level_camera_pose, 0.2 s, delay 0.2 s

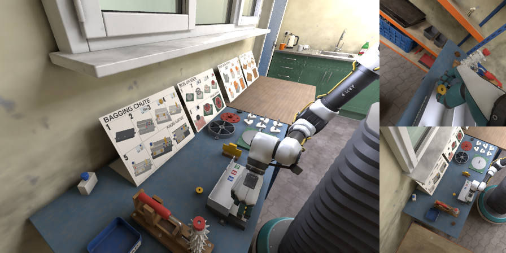R 202 534 320, 1 100 0, -55 0 -84, 20, tips 15 29 124, 25 64 125, 6 66 125, -10 43 56, -22 42 51. Base. Camera 586, 2 55 83, 100 -4 0
R551633330501600500445500416020t500500500i500500500m500500500r500500500l500500500 B500500500

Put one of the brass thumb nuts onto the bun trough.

R551633330500600500407501462005t502519494i498491497m499488495l501499500
